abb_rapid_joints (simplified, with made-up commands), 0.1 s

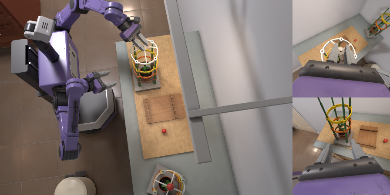R joints 150 81 92 134 82 96 8, 361 -205 311, 72 36 -59, 44 -90 0, 60. L joints 142 -2 80 43 106 83 -16, 552 -117 438, 55 -53 -65, -70 -72 0, 22. Torso joints 613. Base. Camera 498 -697 1477, 2 30 -95, 99 -14 -2
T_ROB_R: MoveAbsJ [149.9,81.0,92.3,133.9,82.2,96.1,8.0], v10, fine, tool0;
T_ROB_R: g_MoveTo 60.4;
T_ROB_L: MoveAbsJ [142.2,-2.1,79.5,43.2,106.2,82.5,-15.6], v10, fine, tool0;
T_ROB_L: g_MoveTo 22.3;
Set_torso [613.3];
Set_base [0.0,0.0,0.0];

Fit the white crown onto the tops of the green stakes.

T_ROB_L: MoveAbsJ [141.8,-1.3,79.3,45.1,106.0,81.9,-14.8], v80, fine, tool0;
T_ROB_L: g_MoveTo 0.0;
Set_base [-0.1,0.0,0.0];
